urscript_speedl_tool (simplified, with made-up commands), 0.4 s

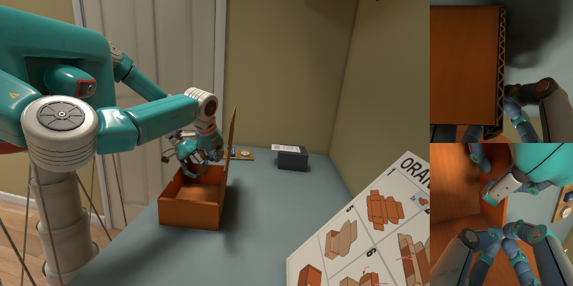R 2 254 649, 18 84 51, 73 -46 51, 3, tips 0 -6 124, 11 0 123, 0 10 123, -10 0 124. L -35 327 688, 58 80 -10, -46 43 78, 12, tips 0 8 117, 17 0 118, 0 -17 119, -10 0 118. Base. Camera 373, 1 30 95, 100 -2 0

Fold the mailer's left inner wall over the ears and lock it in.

right: speedl(in_tool([0.015, 0.047, 0.067, -0.07, 0.06, 0.00]), a=5)
right: rq_move(255)
right: set_thumb([0.000, 0.003, 0.000])
right: set_index([-0.014, 0.000, 0.000])
right: set_middle([0.000, -0.012, 0.000])
right: set_ring([0.010, 0.000, -0.001])
left: speedl(in_tool([0.000, 0.000, 0.000, 0.00, 0.00, 0.00]), a=5)
left: rq_move(255)
left: set_thumb([0.000, 0.000, 0.000])
left: set_index([0.000, 0.000, 0.000])
left: set_middle([-0.003, 0.000, -0.001])
left: set_ring([0.000, 0.000, 0.000])
set_base([0.000, 0.000, 0.000])
